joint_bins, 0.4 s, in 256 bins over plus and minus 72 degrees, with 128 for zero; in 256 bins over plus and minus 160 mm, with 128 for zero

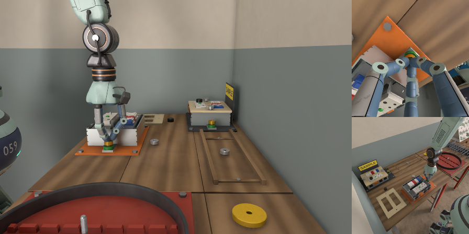R joints 4 23 132 3 17 162, 338 -22 49, 0 1 -100, -98 -19 0, 2, tips 0 -11 147, 7 3 147, -6 6 147. Torso joints 288. Base. Camera 464 -718 271, 8 97 -24, 100 -8 0

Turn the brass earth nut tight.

128 126 129 128 129 128 1 128 128 128 128 128 128 129 128 128 128 128 128 128
